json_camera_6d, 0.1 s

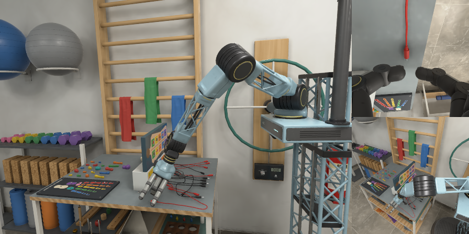R -104 379 1110, -39 91 14, -24 5 -97, 16, tips 0 -20 158, 30 123 158, 0 19 160, -30 125 157. Camera 1394, -4 -99 -15
{"arm": {"position": [-0.104, 0.379, 1.110], "rotation": [0.890, 0.412, -0.195, -0.237, 0.053, -0.970], "gripper": 0.016, "thumb": [0.000, -0.020, 0.158], "index": [0.030, 0.123, 0.158], "middle": [0.000, 0.019, 0.160], "ring": [-0.030, 0.125, 0.157]}}

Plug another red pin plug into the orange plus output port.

{"arm": {"position": [-0.104, 0.381, 1.111], "rotation": [0.886, 0.423, -0.190, -0.231, 0.049, -0.972], "gripper": 0.016, "thumb": [0.000, -0.020, 0.158], "index": [0.030, 0.125, 0.157], "middle": [0.000, 0.019, 0.160], "ring": [-0.030, 0.124, 0.157]}}
